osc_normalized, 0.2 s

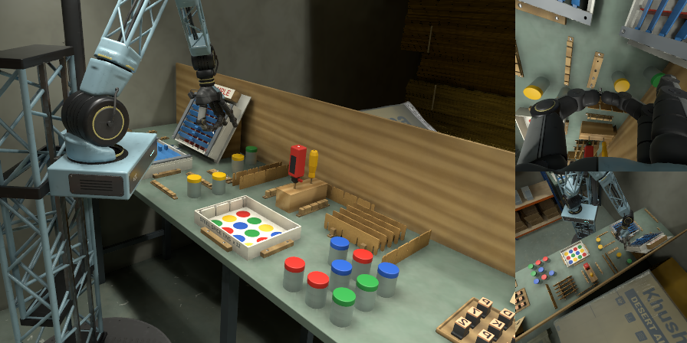R 335 519 189, 16 -2 -99, 58 81 8, 1, tips 0 -14 158, 30 107 171, 0 10 160, -30 100 174. Base. Camera 480 -1136 672, 2 93 -37, 100 0 6

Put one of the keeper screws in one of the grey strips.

[-0.190, 0.081, 0.167, -0.008, -0.001, 0.079, 1.00, 0.000, 0.000, 0.000, 0.000, 0.000, 0.000, 0.000, 0.000, 0.000, 0.000, 0.000, 0.000, 0.000, 0.000, 0.000]
